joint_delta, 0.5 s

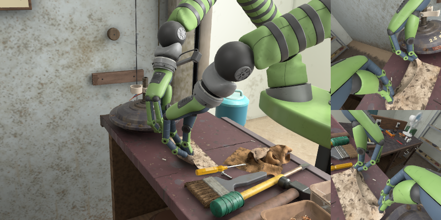R joints -24 46 -8 83 2 27 -13, 715 20 46, -13 9 -99, 87 48 -7, 0, tips 15 36 146, 23 46 144, 6 46 145. L joints 6 41 13 82 -5 36 -33, 726 151 45, -15 -6 -99, -78 62 8, 0, tips 15 -34 146, 23 -45 144, 6 -46 144. Torso joints 391. Camera 1099 760 430, -43 -82 -37, -89 45 2

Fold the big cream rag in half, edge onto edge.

R536599532290517801483500t500509499i499496498m500496499 L452606470291477794517500t501492499i498505498m500502499
